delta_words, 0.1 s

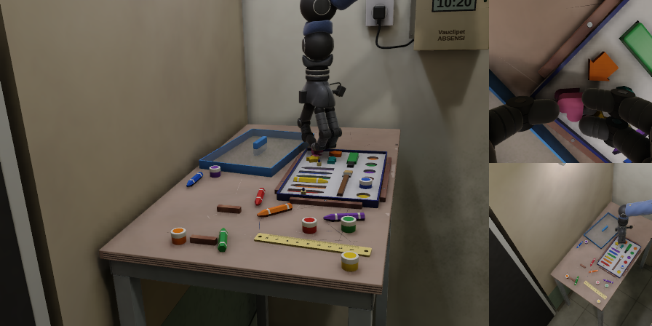R 170 405 1286, -2 100 -2, 39 -1 -92, 20, tips 0 -23 159, 15 20 160, -15 20 160. Base. Camera 437, -2 32 95, 100 5 0

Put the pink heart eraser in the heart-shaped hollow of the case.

R left 1 down 4 away 1 ccw 1 close 15t500504497i500497499m500497499 B500500500
